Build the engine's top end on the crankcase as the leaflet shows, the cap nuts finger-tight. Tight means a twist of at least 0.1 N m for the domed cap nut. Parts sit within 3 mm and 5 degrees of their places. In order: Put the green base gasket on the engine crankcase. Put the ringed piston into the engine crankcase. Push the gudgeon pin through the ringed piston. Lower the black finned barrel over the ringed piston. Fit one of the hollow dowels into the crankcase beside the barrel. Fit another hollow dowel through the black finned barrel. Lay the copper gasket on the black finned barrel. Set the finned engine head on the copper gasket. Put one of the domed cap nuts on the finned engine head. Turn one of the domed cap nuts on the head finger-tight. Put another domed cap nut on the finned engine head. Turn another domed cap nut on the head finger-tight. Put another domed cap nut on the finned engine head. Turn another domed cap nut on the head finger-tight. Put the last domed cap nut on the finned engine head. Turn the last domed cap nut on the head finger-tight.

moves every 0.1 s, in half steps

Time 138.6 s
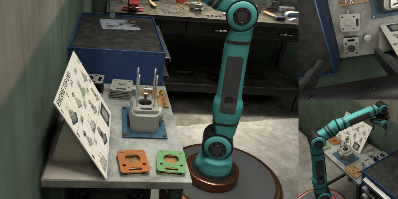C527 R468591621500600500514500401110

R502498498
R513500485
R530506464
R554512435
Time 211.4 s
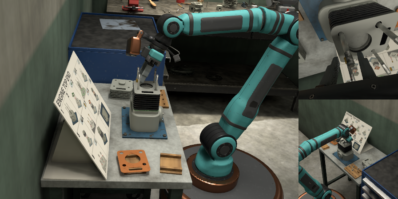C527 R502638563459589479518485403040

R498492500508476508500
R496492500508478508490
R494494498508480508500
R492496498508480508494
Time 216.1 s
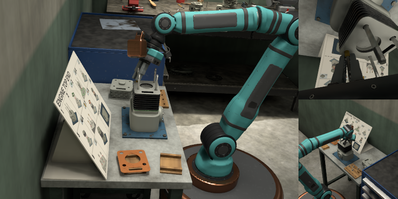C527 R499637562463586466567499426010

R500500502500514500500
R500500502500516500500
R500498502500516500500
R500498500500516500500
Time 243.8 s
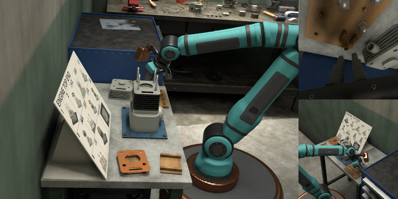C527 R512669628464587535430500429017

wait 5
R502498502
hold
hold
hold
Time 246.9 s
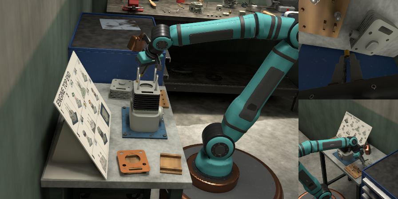C527 R503653620470586540420500440010

R432420400500488500500
R433430392498488500500
R437436384498486500500
R443442379498486500500
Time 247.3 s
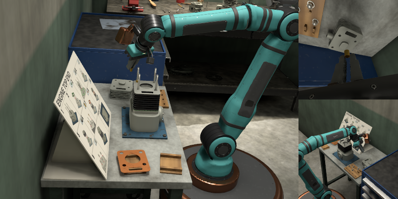C527 R491640600467586538425500434010

R448446373500486500500
R454452370500486500500
R462456366498486500500
R472462361498486500500
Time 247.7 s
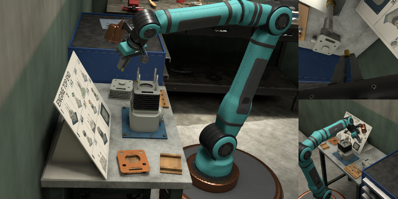C527 R482632577464586535431500427010

R482468359498486500500
R491476356498486500500
R503484356498486500500
R522496356498488500500
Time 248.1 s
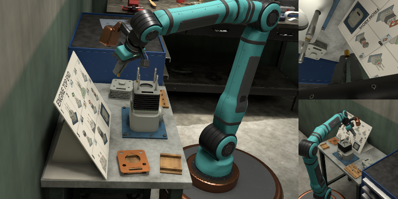C527 R481628551461586532437500422010

R540512363500490500500
R556534391498490500500
R566560432498492498500
R565570476498494498500
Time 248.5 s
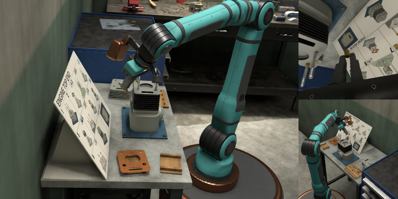C527 R491635533459586530442500419010

R551566509
R529546520
R515524515
hold
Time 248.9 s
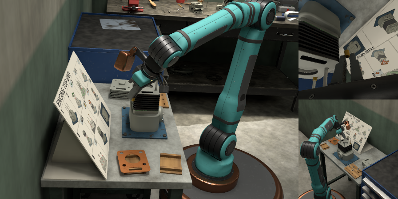C527 R496642535459587529443500418010

hold
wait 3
R502498504
R504498506
R504498506
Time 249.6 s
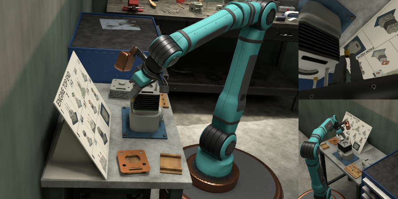C527 R496642536459587529442500418010

R504498506
hold
R504498504
hold
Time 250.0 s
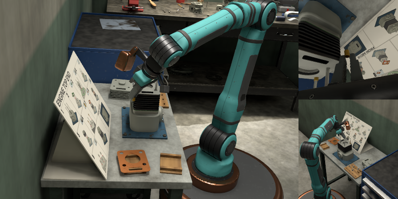C527 R496642536459587529443500418010

hold
hold
R496478492500498500500
R495456484500494500500
R509428487500480500500
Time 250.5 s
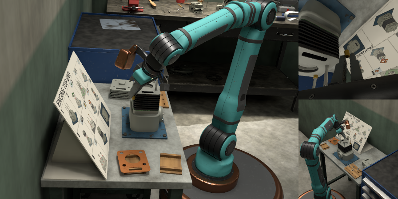C527 R496639535459587528444500417010

R532414500500464500500
R557408523498446502500
R570418540498438502500
R577436556498436502500
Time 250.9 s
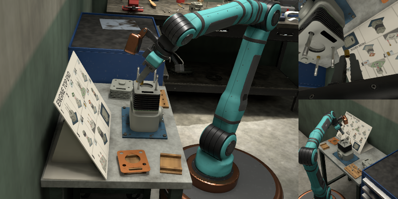C527 R504624537452587515470500405010

R574454562500442500500
R559480557500456500500
R541500544500474500500
R521510523500488500500
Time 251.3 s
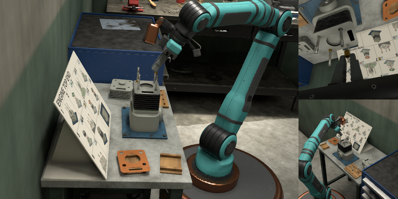C527 R515619547449586500499499400010

hold
hold
hold
R502500500
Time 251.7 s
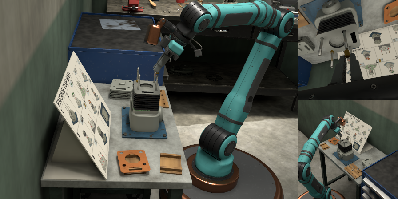C527 R516620548450586499501500400010

R502502498
R502506498
R502508498
R502510500
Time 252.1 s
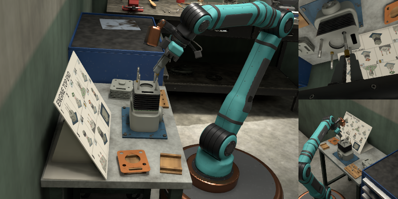C527 R516622548450586499501500400010

R502508500
hold
hold
hold
R502516500500488500500
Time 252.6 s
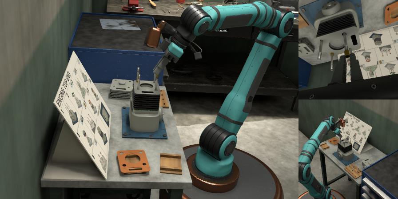C527 R516623548450586499501500400010

R502534498500478500500
R502548498500472500500
R502554498500472498500
R500562498502470498500
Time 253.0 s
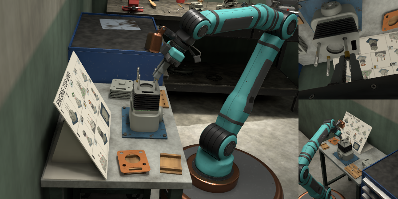C527 R516628548450586492516499401011

R500560498502470498500
R500550498502470498500
R500534498500472498500
R500524496500472498500
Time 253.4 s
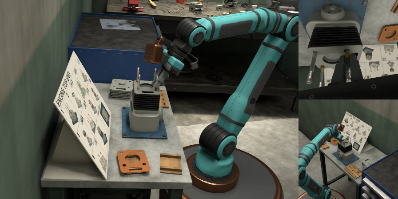C527 R516637547453587483534500406010

R502510498500470500500
R502508498500470500500
R502506498500472500500
R500502498500482500500
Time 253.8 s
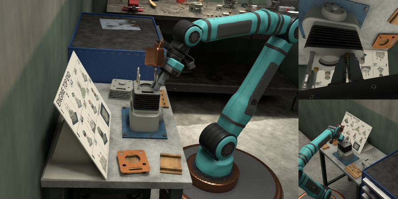C527 R516639547457587475550500414010

hold
R500500500500498500500
hold
hold
R500500500500500500510
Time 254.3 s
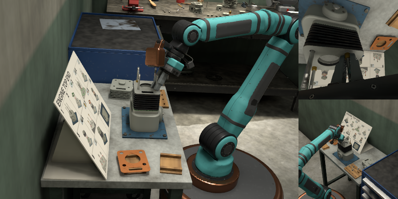C527 R516639547458587473554500416010

R500500500500500500508
hold
hold
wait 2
R500474500
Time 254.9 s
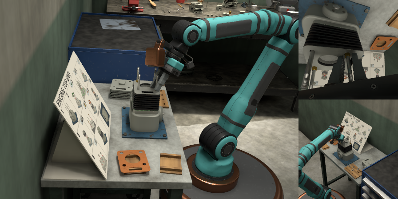C527 R516639547458587473554500416018

R500446498
R500418498
R500412492502498500500
R486430467506490502500
